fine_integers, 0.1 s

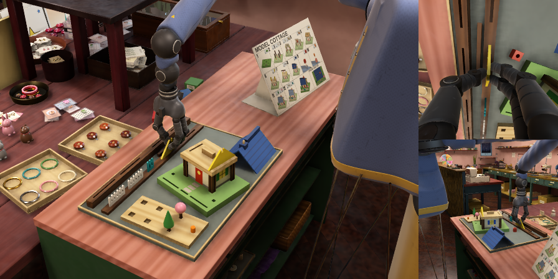R 717 -78 66, 0 0 -100, -98 19 0, 3, tips 0 -13 177, 15 12 178, -15 12 179. Camera 95 1303 1107, 27 -78 -57, -94 -33 0
71697,-7816,6562,-20015,24209,-31,257,0,-1320,17708,1517,1224,17811,-1517,1151,17861

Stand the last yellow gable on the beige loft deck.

71696,-7838,6560,-20014,24209,-26,50,0,434,16807,1517,111,17308,-1517,-54,17253
